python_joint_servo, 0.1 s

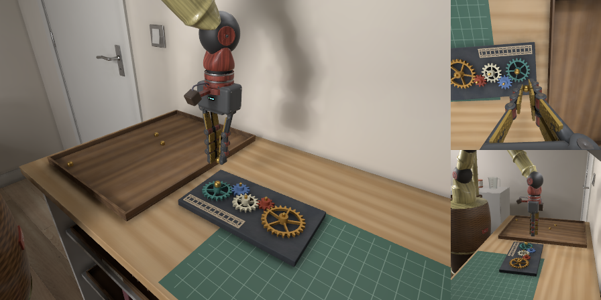R joints 13 27 26 81 1 46 -31, 647 -142 940, -1 1 -100, -29 96 1, 14. Torso joints 247. Camera 316 -639 1277, 51 72 -48, 82 -57 0
arm.servo_j([0.232, 0.471, 0.452, 1.420, 0.014, 0.804, -0.534])
arm.gripper.move(0.014)
torso.move(0.247)

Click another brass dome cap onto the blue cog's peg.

arm.servo_j([0.288, 0.536, 0.435, 1.351, 0.004, 0.820, -0.584])
arm.gripper.move(0.000)
